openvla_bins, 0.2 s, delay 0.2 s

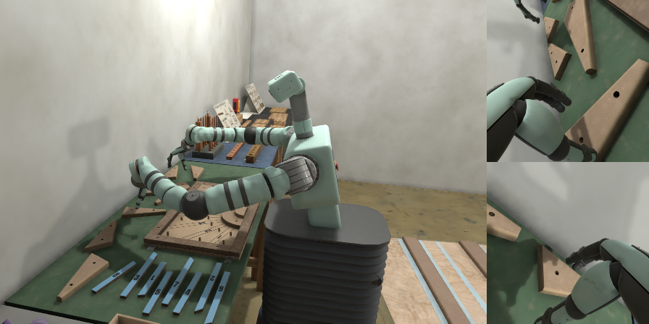R -325 24 1676, -3 95 32, -93 -15 34, 77, tips 13 -6 105, 18 84 106, 4 84 105. L -405 157 1332, -31 91 29, 9 33 -94, 62, tips 13 -2 105, 18 -76 105, 3 -77 105. Base. Camera 638, 4 -95 -32

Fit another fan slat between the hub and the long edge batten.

128 128 128 128 128 128 245 128 128 128 128 128 128 128 128 128 128 138 131 128 128 128 160 128 122 128 128 133 128 128 134 128 128 128 128
